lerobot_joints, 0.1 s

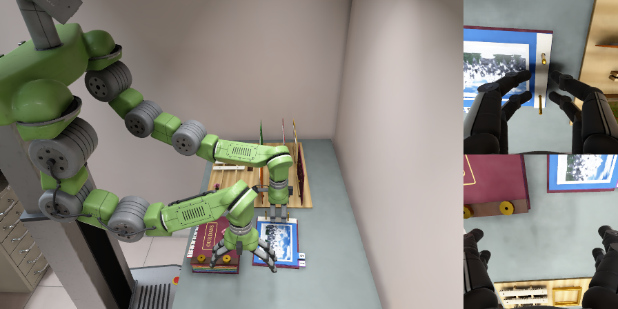R joints 9 -19 71 61 59 -146 61, 472 -257 105, 0 0 -100, 98 -19 0, 126, tips 18 -88 137, 18 88 138, -18 88 138, -18 -88 138. L joints -23 38 22 30 144 109 68, 614 -20 40, 1 1 -100, 16 99 2, 27, tips 18 21 147, 18 -22 146, -18 -22 146, -18 21 146. Torso joints 687. Base. Camera 465 -847 904, 0 82 -57, 100 -5 -7
{"right_j1.pos": 8.6, "right_j2.pos": -19.4, "right_j3.pos": 70.6, "right_j4.pos": 60.7, "right_j5.pos": 58.9, "right_j6.pos": -146.3, "right_j7.pos": 61.2, "right_grip.pos": 100, "right_thumb_x.pos": 18.3, "right_thumb_y.pos": -87.9, "right_thumb_z.pos": 137.5, "right_index_x.pos": 18.4, "right_index_y.pos": 88.2, "right_index_z.pos": 137.8, "right_middle_x.pos": -18.4, "right_middle_y.pos": 88.0, "right_middle_z.pos": 137.8, "right_ring_x.pos": -18.4, "right_ring_y.pos": -87.7, "right_ring_z.pos": 137.5, "left_j1.pos": -22.6, "left_j2.pos": 37.8, "left_j3.pos": 22.4, "left_j4.pos": 29.8, "left_j5.pos": 144.0, "left_j6.pos": 108.9, "left_j7.pos": 68.3, "left_grip.pos": 22, "left_thumb_x.pos": 18.4, "left_thumb_y.pos": 21.4, "left_thumb_z.pos": 146.7, "left_index_x.pos": 18.4, "left_index_y.pos": -21.8, "left_index_z.pos": 146.4, "left_middle_x.pos": -18.4, "left_middle_y.pos": -21.6, "left_middle_z.pos": 146.4, "left_ring_x.pos": -18.4, "left_ring_y.pos": 21.2, "left_ring_z.pos": 146.5, "t1.pos": 687.5, "forward.pos": 0.0, "left.pos": 0.0, "turn_left.pos": 0.0}

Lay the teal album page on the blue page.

{"right_j1.pos": 8.1, "right_j2.pos": -19.0, "right_j3.pos": 70.6, "right_j4.pos": 60.3, "right_j5.pos": 58.8, "right_j6.pos": -146.1, "right_j7.pos": 61.6, "right_grip.pos": 100, "right_thumb_x.pos": 18.3, "right_thumb_y.pos": -88.7, "right_thumb_z.pos": 137.1, "right_index_x.pos": 18.4, "right_index_y.pos": 88.3, "right_index_z.pos": 137.9, "right_middle_x.pos": -18.4, "right_middle_y.pos": 88.5, "right_middle_z.pos": 137.1, "right_ring_x.pos": -18.4, "right_ring_y.pos": -88.3, "right_ring_z.pos": 137.3, "left_j1.pos": -22.3, "left_j2.pos": 35.7, "left_j3.pos": 27.4, "left_j4.pos": 30.7, "left_j5.pos": 141.3, "left_j6.pos": 114.1, "left_j7.pos": 63.5, "left_grip.pos": 21, "left_thumb_x.pos": 18.4, "left_thumb_y.pos": 21.0, "left_thumb_z.pos": 146.1, "left_index_x.pos": 18.4, "left_index_y.pos": -21.6, "left_index_z.pos": 146.3, "left_middle_x.pos": -18.4, "left_middle_y.pos": -21.9, "left_middle_z.pos": 146.0, "left_ring_x.pos": -18.4, "left_ring_y.pos": 21.6, "left_ring_z.pos": 146.2, "t1.pos": 687.5, "forward.pos": 0.0, "left.pos": 0.0, "turn_left.pos": 0.0}
